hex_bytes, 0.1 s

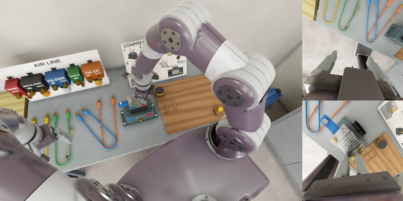R -28 694 389, 1 100 0, 29 0 96, 22. L -338 585 132, 0 100 0, 85 0 52, 94. Base. Camera 906, 0 88 48, 100 0 0

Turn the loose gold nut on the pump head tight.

8057FA7FD800800800B5B8017FC802800800800000800800800
